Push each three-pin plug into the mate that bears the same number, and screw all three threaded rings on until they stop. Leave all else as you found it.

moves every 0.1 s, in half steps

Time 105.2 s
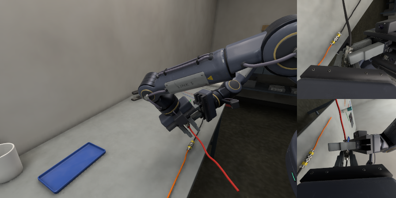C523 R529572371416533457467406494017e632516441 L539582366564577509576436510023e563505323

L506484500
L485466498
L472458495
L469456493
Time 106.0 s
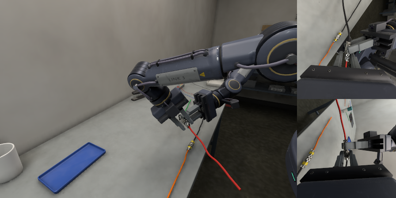C523 R529572371416533457466406494017e632516441 L532574365564576508576436511024e561508324

L533540502
L536542503
L532532504
L523510502
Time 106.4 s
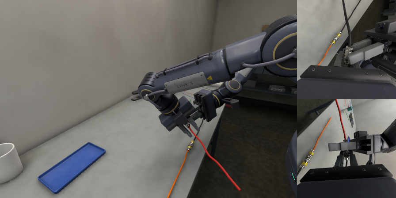C523 R529572371416533457467406494017e632516440 L539582366564577508576436511023e563505324

L508486500
L487466497
L472458495
L466456494
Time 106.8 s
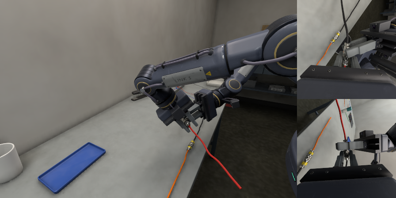C523 R529571371416532456467406494017e632516441 L535575366564577508576436511023e563505323

L472468495
L481490497
L498514499
L521532501
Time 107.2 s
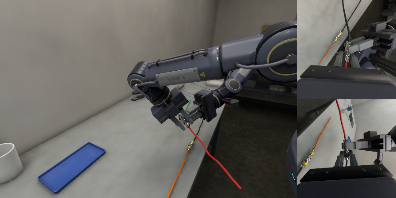C523 R529572371416533457466406494017e632516441 L533575365564576508576435511023e561508324

L534540504
L536542503
L532530502
L523508502
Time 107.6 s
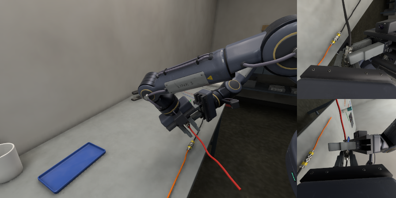C523 R529572371416533457467406494017e632516441 L540582366564577508576436511023e563505324

L506486500
L485468498
R502500499 L472458495
L467456494
